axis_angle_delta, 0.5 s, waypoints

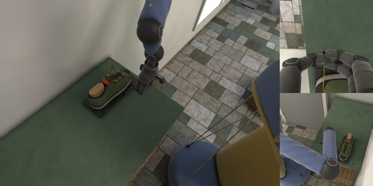R 538 -288 49, 6 -2 -100, 62 79 2, 0, tips 0 -9 158, 15 7 160, -15 5 159. Base. Camera 585 218 792, -2 -54 -84, -100 -4 5

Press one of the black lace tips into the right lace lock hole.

position: 12.7 -2.7 10.7; rotation: -0.15 -0.51 -0.85 33.4; gripper: 0.0; thumb: 0.0 0.2 -0.1; index: 0.0 -0.2 -0.1; middle: 0.0 0.0 0.0
base: 0.0 0.0 0.0
